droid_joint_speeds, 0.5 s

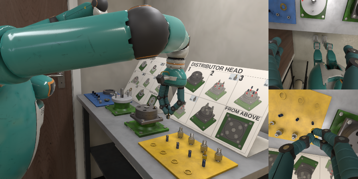R joints 100 59 -82 80 104 -87 -65, 541 -215 128, -2 4 -100, -30 95 4, 0, tips 0 -5 146, 12 8 147, -12 4 146. L joints 110 64 -66 99 -68 104 -26, 432 173 275, 0 0 -100, 0 -100 0, 126, tips 0 75 145, 12 -74 147, -12 -74 147. Torso joints 475. Base. Camera 109 -726 355, 48 85 -23, 87 -49 2

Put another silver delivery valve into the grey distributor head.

[0.14, -0.30, -0.03, 0.11, 0.04, 0.13, 1.47, 1.00, 0.000, 0.000, 0.000, 0.000, 0.000, 0.000, 0.000, 0.000, 0.000, 0.00, 0.00, 0.00, 0.00, 0.00, 0.00, 0.00, 0.00, 0.000, 0.000, 0.000, 0.000, 0.000, 0.000, 0.000, 0.000, 0.000, 0.000, 0.000, 0.000, 0.000]
